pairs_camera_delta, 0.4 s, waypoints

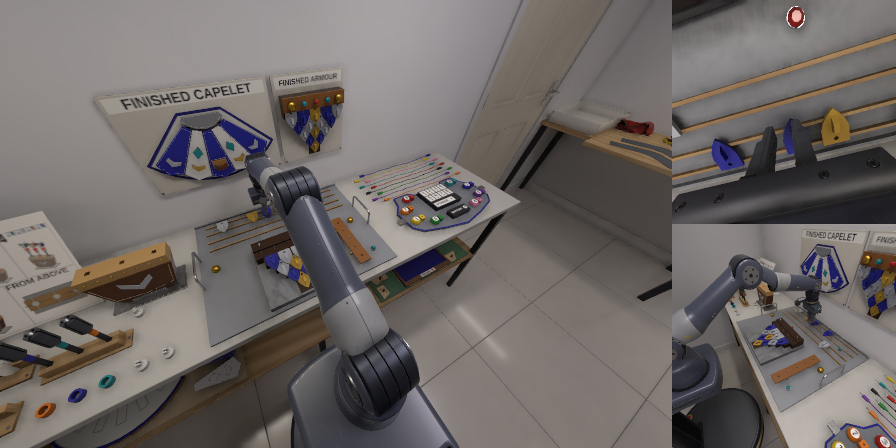R -267 -56 904, -6 62 78, -88 34 -34, 21. Base. Camera 675, 0 -70 -72

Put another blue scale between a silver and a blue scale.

position x=-21 y=-12 z=+20 rotation rx=+1.0 ry=-0.3 rz=+0.3 | base forward=+0 left=+0 turn_left=+0.0
